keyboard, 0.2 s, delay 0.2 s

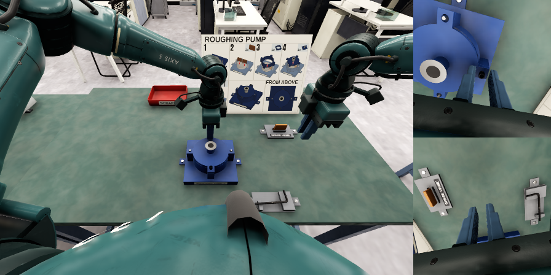R 271 341 318, 0 100 0, 0 0 -100, 14. L 11 406 378, 0 100 -1, -2 1 100, 22. Base. Head 10 49. Camera 486, 0 75 66, 100 0 0

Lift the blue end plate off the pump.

L> d1 r15 e21 z4
